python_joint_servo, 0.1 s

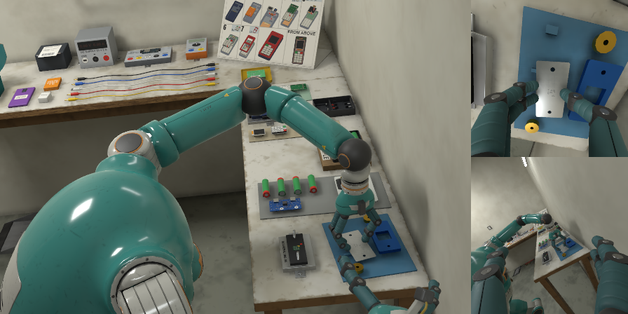R joints 36 60 43 101 -47 86 -106, 442 -342 282, 31 95 -7, 85 -31 -42, 126, tips 0 -75 146, 12 74 147, -12 74 147. L joints 125 46 -93 87 -78 78 66, 550 55 26, 0 0 -100, 100 2 0, 32, tips 0 25 145, 12 -25 146, -12 -25 146. Torso joints 358. Base. Camera 100 -1040 995, 15 84 -52, 97 -24 -11
right.servo_j([0.628, 1.050, 0.756, 1.763, -0.816, 1.492, -1.858])
right.gripper.move(0.126)
right.move_thumb(0.000, -0.075, 0.146)
right.move_index(0.012, 0.074, 0.147)
right.move_middle(-0.012, 0.074, 0.147)
left.servo_j([2.180, 0.803, -1.615, 1.513, -1.353, 1.356, 1.160])
left.gripper.move(0.032)
left.move_thumb(0.000, 0.025, 0.145)
left.move_index(0.012, -0.025, 0.146)
left.move_middle(-0.012, -0.025, 0.146)
torso.move(0.358)
base.move(0.000, 0.000, 0.000)

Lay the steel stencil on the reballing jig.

left.servo_j([2.181, 0.803, -1.614, 1.513, -1.352, 1.357, 1.160])
left.gripper.move(0.016)
left.move_thumb(0.000, 0.020, 0.144)
left.move_index(0.012, -0.020, 0.145)
left.move_middle(-0.012, -0.021, 0.145)
